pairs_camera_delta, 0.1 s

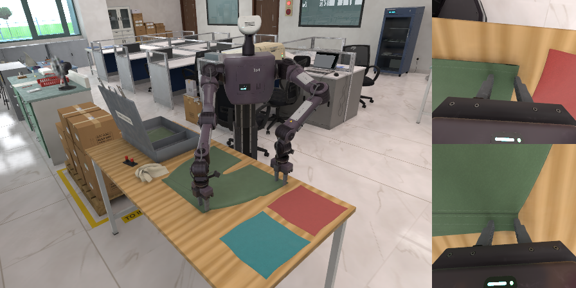R -59 295 1333, 6 89 45, 63 32 -71, 40. L 344 197 1484, 5 89 45, 63 32 -71, 41. Base. Camera 1674, -5 -89 -44

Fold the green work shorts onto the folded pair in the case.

R: position x=+1 y=+1 z=+1 | L: position x=+0 y=+3 z=+2 rotation rx=-0.1 ry=+0.0 rz=+0.0 | base forward=+0 left=+0 turn_left=+0.0
